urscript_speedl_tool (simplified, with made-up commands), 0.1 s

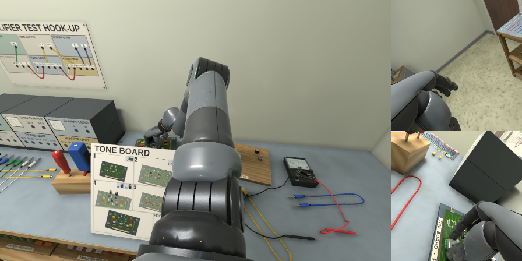R -212 570 651, -6 100 0, -96 -6 26, 3, tips 16 32 124, 24 58 125, 6 45 64, -14 42 57. L -531 225 -267, 0 100 0, 99 0 -12, 96, tips 17 13 122, 29 -106 123, 6 -107 125, -18 -107 121. Base. Head -83 35. Camera 608, 0 58 81, 100 0 0

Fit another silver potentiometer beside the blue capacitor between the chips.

right: speedl(in_tool([0.000, 0.000, 0.000, 0.00, 0.00, 0.00]), a=5)
right: rq_move(255)
right: set_thumb([-0.014, -0.056, 0.016])
right: set_index([0.005, 0.051, 0.024])
right: set_middle([0.000, 0.000, 0.000])
right: set_ring([0.000, 0.000, 0.000])
left: speedl(in_tool([0.000, 0.000, 0.000, 0.00, 0.00, 0.00]), a=5)
left: rq_move(0)
left: set_thumb([0.000, 0.000, 0.000])
left: set_index([0.000, 0.000, 0.000])
left: set_middle([0.000, 0.000, 0.000])
left: set_ring([0.000, 0.000, 0.000])
set_base([0.000, 0.000, 0.00])
set_head([0.00, 0.00])
